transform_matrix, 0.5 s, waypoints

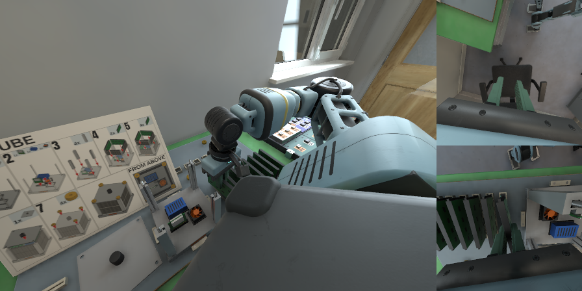R 335 -316 900, 0 1 -100, 18 98 1, 11. L 346 381 1084, 0 0 -100, -97 25 0, 26. Base. Head -55 38. Camera 178 -71 1278, 45 -65 -62, -82 -57 0
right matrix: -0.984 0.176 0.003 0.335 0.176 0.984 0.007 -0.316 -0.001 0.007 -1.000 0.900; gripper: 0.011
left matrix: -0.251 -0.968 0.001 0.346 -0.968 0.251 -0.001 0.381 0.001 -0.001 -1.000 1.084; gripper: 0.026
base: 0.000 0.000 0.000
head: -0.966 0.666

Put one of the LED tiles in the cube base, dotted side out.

right matrix: -0.827 -0.562 -0.017 0.355 -0.562 0.827 0.007 -0.267 0.011 0.015 -1.000 0.946; gripper: 0.000
left matrix: -0.251 -0.968 0.001 0.346 -0.968 0.251 -0.001 0.381 0.001 -0.001 -1.000 1.083
